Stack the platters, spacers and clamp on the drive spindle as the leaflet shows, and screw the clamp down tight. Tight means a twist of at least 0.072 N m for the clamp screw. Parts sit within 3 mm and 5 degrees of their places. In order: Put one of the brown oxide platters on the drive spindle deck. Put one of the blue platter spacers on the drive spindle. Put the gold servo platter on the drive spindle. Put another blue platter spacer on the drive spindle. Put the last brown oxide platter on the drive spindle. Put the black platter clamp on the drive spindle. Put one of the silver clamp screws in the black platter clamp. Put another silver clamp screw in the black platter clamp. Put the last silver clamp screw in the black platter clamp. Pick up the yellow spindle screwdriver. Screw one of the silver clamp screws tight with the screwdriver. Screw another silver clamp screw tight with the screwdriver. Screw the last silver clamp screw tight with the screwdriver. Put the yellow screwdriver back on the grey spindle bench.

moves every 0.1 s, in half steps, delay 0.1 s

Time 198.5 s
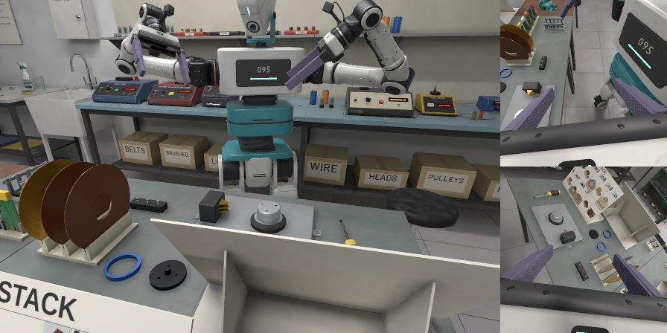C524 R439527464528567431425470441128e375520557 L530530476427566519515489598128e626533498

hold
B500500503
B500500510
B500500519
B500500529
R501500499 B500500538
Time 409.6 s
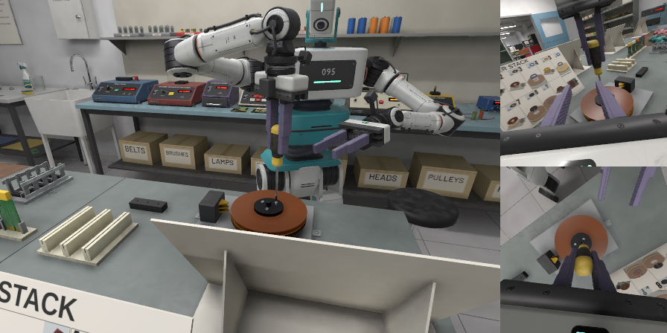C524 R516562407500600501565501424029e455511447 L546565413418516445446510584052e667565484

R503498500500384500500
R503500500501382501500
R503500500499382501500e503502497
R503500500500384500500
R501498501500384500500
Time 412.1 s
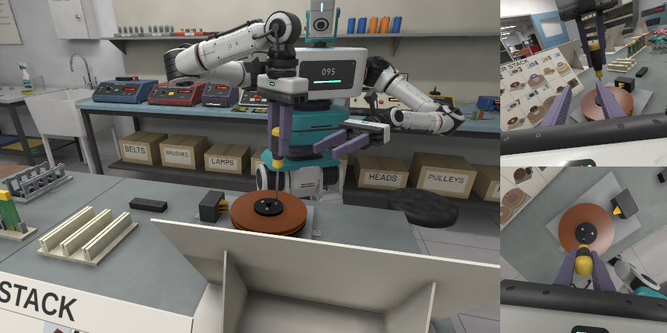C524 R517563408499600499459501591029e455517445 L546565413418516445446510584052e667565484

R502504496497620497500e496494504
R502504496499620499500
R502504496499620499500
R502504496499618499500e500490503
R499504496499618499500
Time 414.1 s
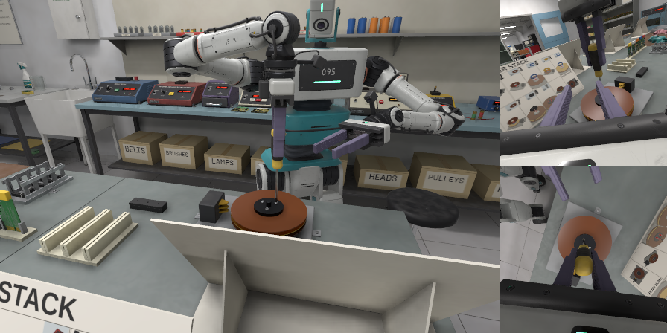C524 R517563408500600501505501400029e455511447 L546565413418516445446510584052e667565484

R500488497499384501500e503500497
R503494500499382501500e504502496
R503500500501382501500
R501500499501384501500
R501500499500384500500e501502499
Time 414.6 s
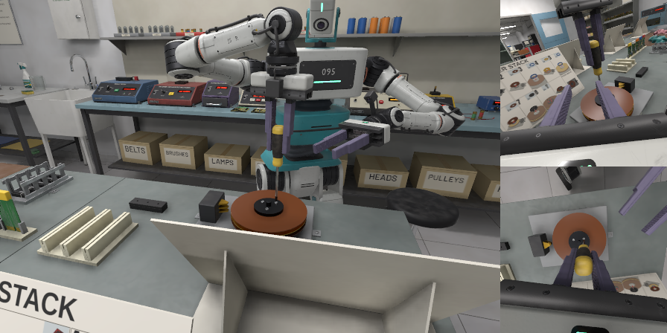C524 R517562407499600501592501460029e456512446 L546565413418516445446510584052e667565484

R503498500500384500500
R501498501500384500500
R501500501500382500500
R501500501500382500500
R501500501499384501500e497506500
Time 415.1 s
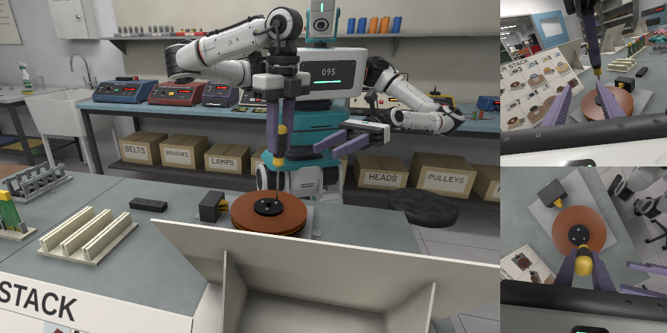C524 R517562407499600500575501566029e456515445 L546565413418516445446510584052e667565484

R501500501499384501500
R500500503500384500500e500502500
R500502503500382500500
R499502501500382500500
R499504501500384500500
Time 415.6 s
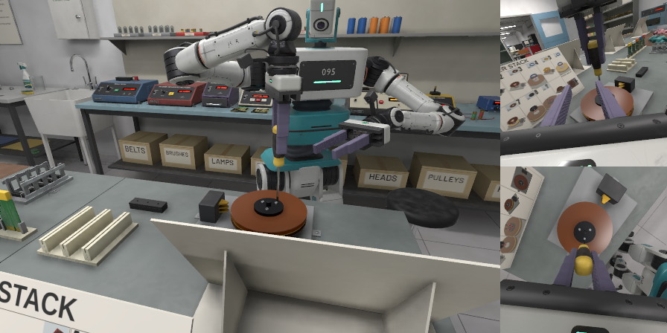C524 R517562408500600499473501596029e456516445 L546565413418516445446510584052e667565484

R499504501500384500500e494506503
R499502501499384501500
R499502501499384501500
R499506501500382500500e496510501
R499508499500398500500
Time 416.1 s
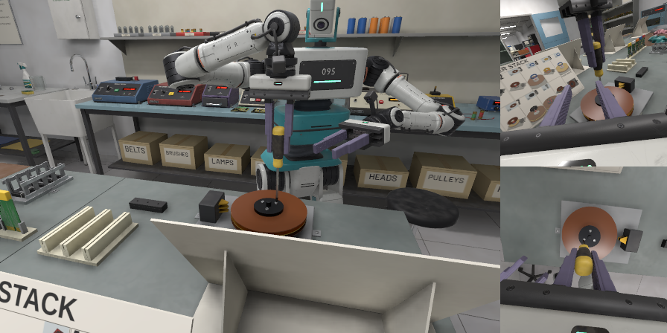C524 R517563408500600499402501518029e455519445 L546565413418516445446510584052e667565484

R500506500500482497500
R503504500500572497500e496498504
R503504500501610499500
R504504499501618499500
R504504499500620497500e500488503
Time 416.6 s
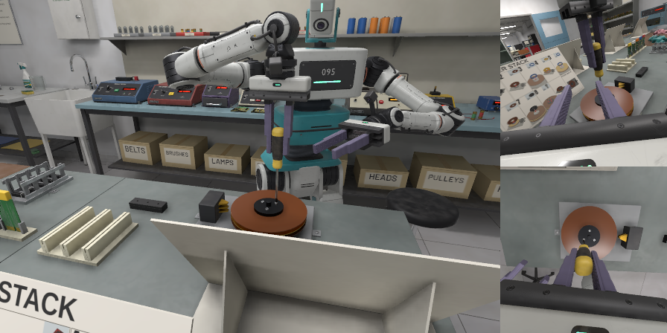C524 R517564408500600499411501545029e455519445 L546565413418516445446510584052e667565484

R504504499499618499500
R503504497499618499500
R502504496500620497500
R502504496500620497500
R503504497499618499500e497492503
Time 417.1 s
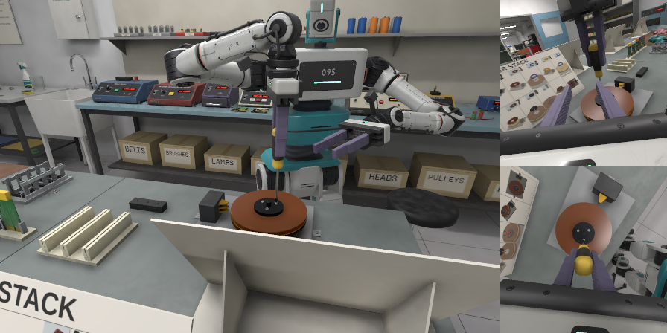C524 R517564408499600499503501600029e456517445 L546565413418516445446510584052e667565484

R502504496497618500500
R502504496499620499500
R499504496499618499500e500490503
R499504496499618499500
R499504496497620500500
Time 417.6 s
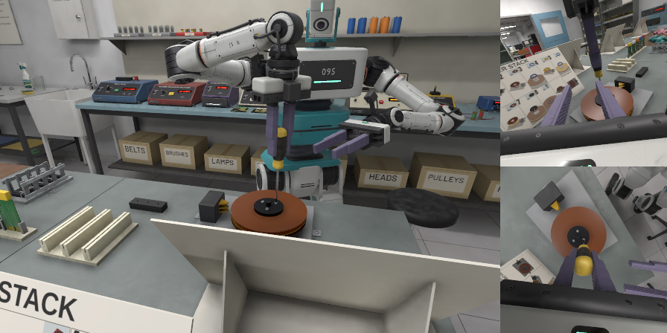C524 R517564408499600501591501541029e456515445 L546565413418516445446510584052e667565484

R499504499497618500500
R497504497497618500500e493494507
R497504497499618499500
R499504499499618499500
R499504499499618501500e497488506
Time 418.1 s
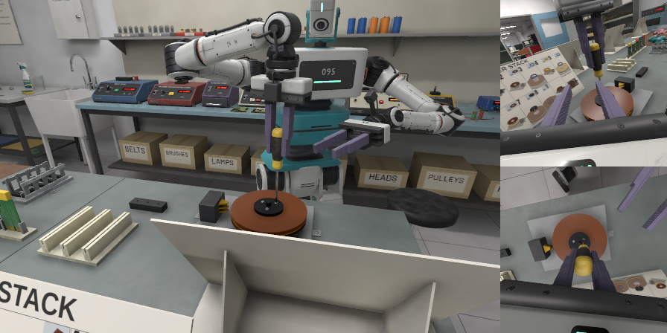C524 R517564407500600501576501435029e455514446 L546565413418516445446510584052e667565484

R500504500499618501500
R499504501500610500500
R497504500499568499500
R499504499499524499500
R500504500500506500500
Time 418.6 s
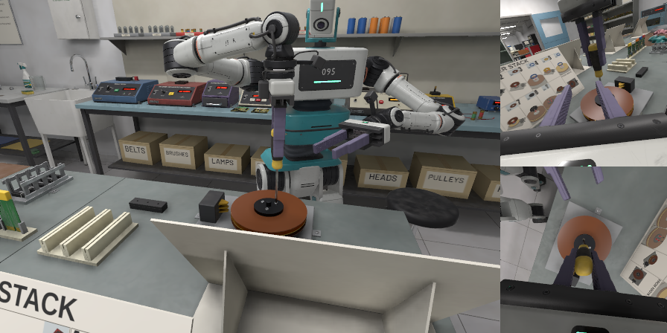C524 R516564408501600501501501400029e454512447 L546565413418516445446510584052e667565484

hold
hold
R500496497500450500500
R500488497500400500500e507496496
R500488497500384500500
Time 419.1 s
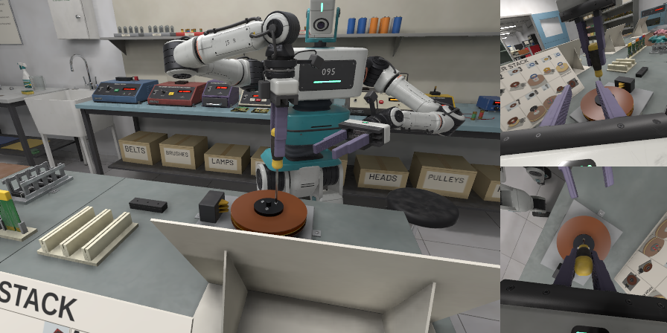C524 R516563407500600501526501403029e455512447 L546565413418516445446510584052e667565484

R501494499499384501500
R501500499499384501500
R503500500500382500500e503502497
R503500500501382501500
R501500501500384500500
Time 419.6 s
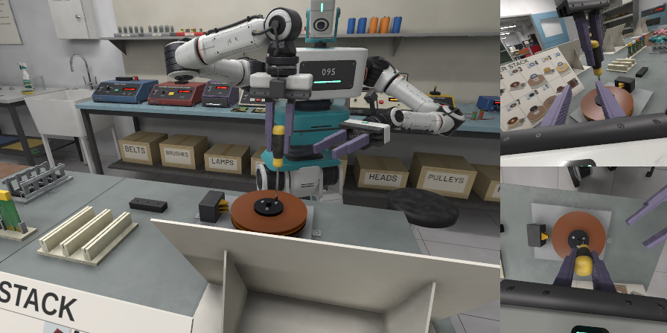C524 R517562407499600500598501481029e456513446 L546565413418516445446510584052e667565484

R501500501500384500500
R500498500499382501500e501502499
R501500501499382501500
R503500503500384500500
R501500501500384500500
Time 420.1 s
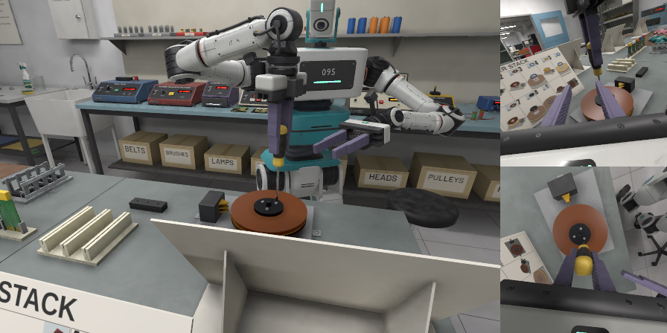C524 R517562408499600499559501581029e456515445 L546565413418516445446510584052e667565484

R500500500500384500500e496506501
R500502503499382501500
R500502503499382501500
R499504501500384500500e499504501
R499504501500384500500
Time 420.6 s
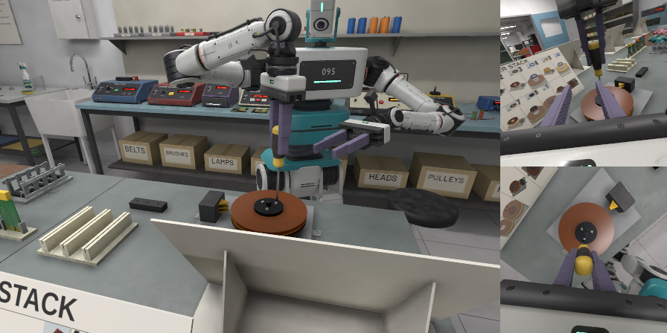C524 R517563408500600498453501588029e455518445 L546565413418516445446510584052e667565484

R499500501500384500500
R499502501500382500500
R497506500500382500500e496508501
R497508500500400500500
R499510499500484500500
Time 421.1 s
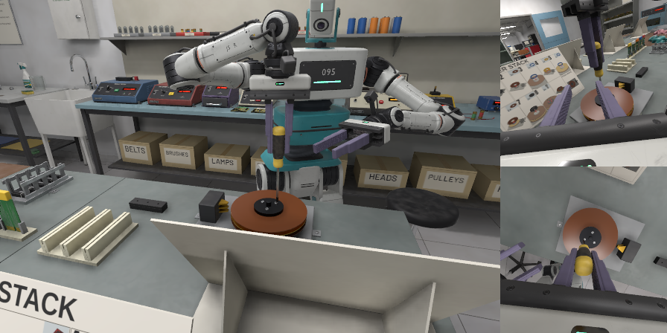C524 R517563408502600500400502497029e455520445 L546565413418516445446510584052e667565484

R501510499500572500500
R501510499500610500500e497496503
R501510499500618500500e501488501
R501510499500620500500
R501510499500620500500
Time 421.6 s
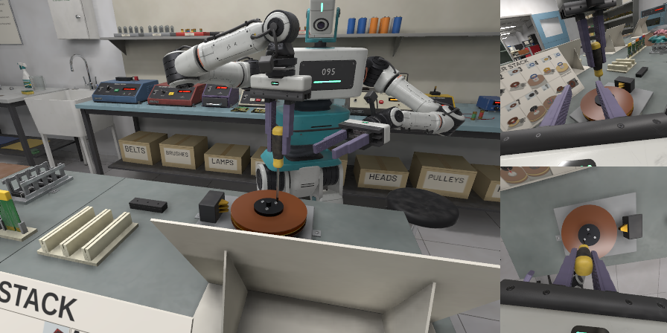C524 R517563408501600498423502564029e455519445 L546565413418516445446510584052e667565484

R500510497501620499500
R500510497501620499500e500496500
R500510497501618499500e501488501
R501510499501618499500
R501510499501620499500
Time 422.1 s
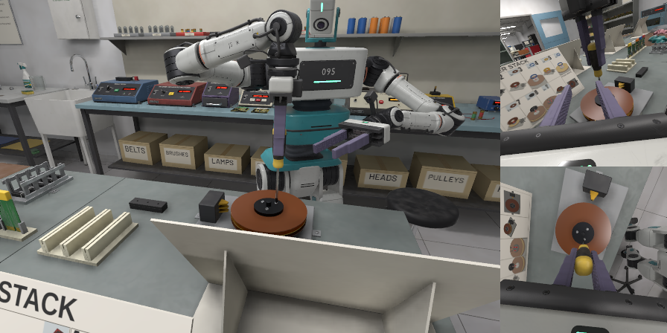C524 R517563408499600498524502597029e456517445 L546565413418516445446510584052e667565484

R500510497501620499500
R500510497500620497500
R500510497500620497500e496494504
R500510497500620497500e494492506
R500510497500618497500e494496506
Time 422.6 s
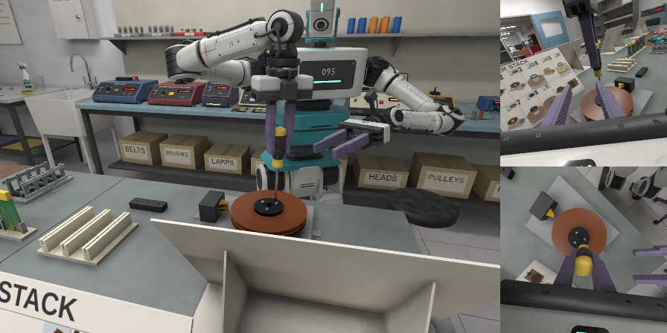C524 R517563407498600500598502520029e456515445 L546565413418516445446510584052e667565484

R501510499497618497500e493496507
R501510499497620497500e494496506
R500510497497620497500e490500507
R499510499497620497500e488500508
R497508500499620499500e491496508
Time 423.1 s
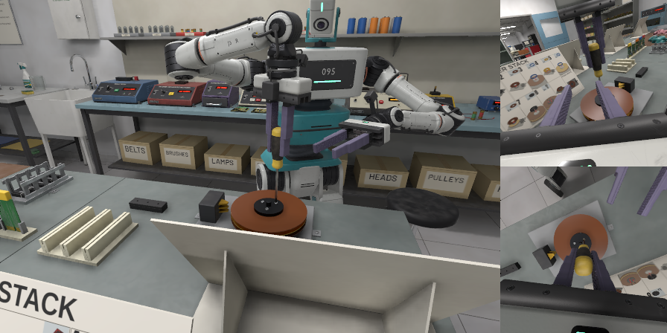C524 R517564408499600501560501420029e456513446 L546565413418516445446510584052e667565484

R499506501500610500500e493496507
R500506500500568500500
R500506500500524500500
R500506500500506500500
hold
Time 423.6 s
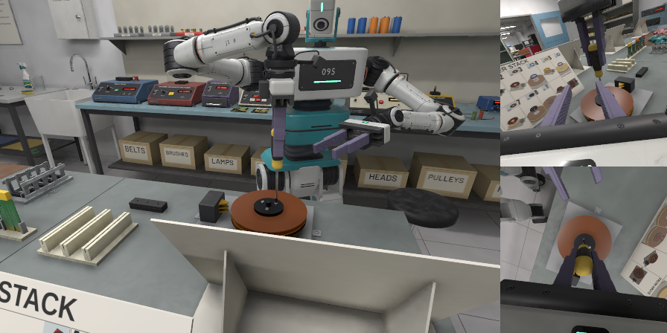C524 R516564408500600501500501400029e455512447 L546565413418516445446510584052e667565484

hold
R500498497501452499500
R500490497500400500500
R500490497500384500500e503502497
R501494499500384500500e503502497
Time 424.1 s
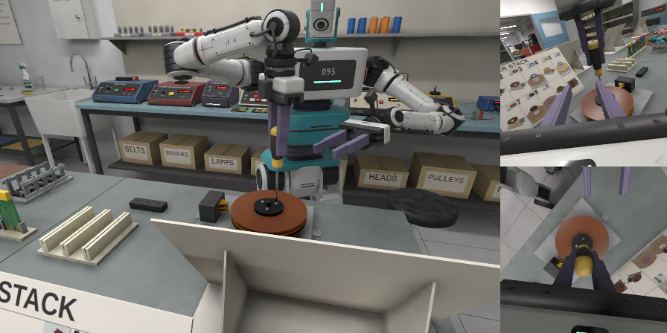C524 R516562407500600501547501412029e455513447 L546565413418516445446510584052e667565484

R501498499500384500500
R501500499499384501500
R503500500500382503500e504502496
R504500502500382503500
R501500501500384500500
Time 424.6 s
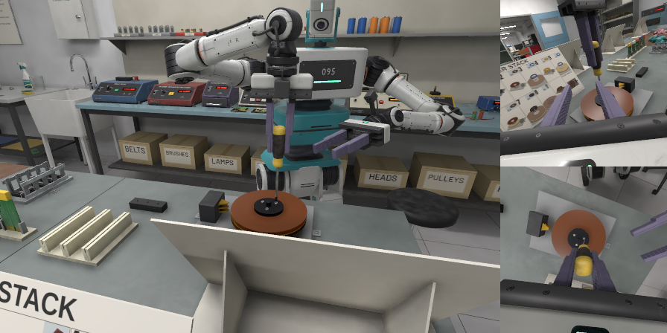C524 R517562407499600500600501504029e456514445 L546565413418516445446510584052e667565484

R501500501500384500500e496508501
R501500501500384500500
R501500501500382500500
R501500501499382501500e500502500
R499500501499384501500
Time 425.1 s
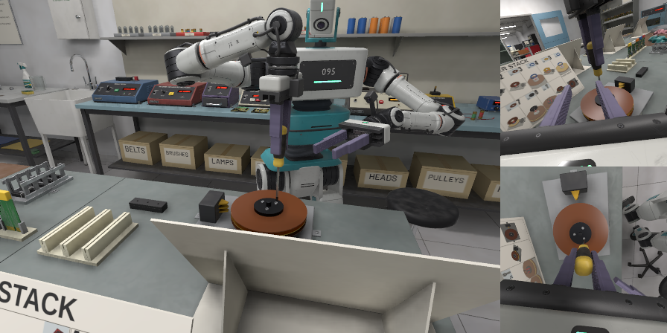C524 R517562408499600499539501592029e456517445 L546565413418516445446510584052e667565484

R500500503500384500500
R500502503500384500500
R499504501500384500500e494506503
R499504501500382500500
R499502501499382501500
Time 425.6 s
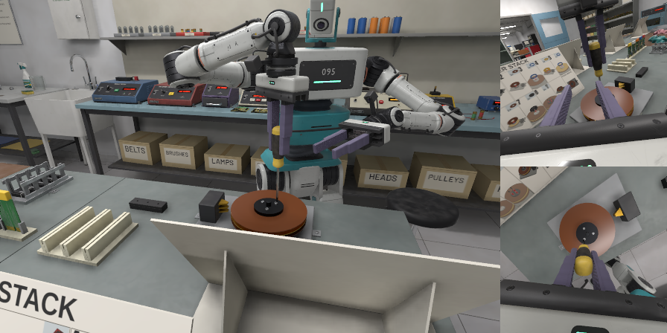C524 R517563408501600499434501576029e455518445 L546565413418516445446510584052e667565484

R497504500499384501500
R497504500500384500500e500502500
R499508499500400500500
R501506499499482499500
R503506500499570499500
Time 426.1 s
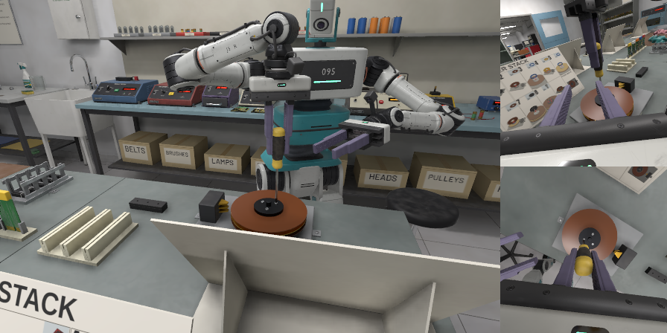C524 R517564408501600500401501489029e455520445 L546565413418516445446510584052e667565484

R504506499499610499500
R503506497500618497500e496494504
R503506497500620497500
R503504497499620499500
R503504497499618499500e503490500
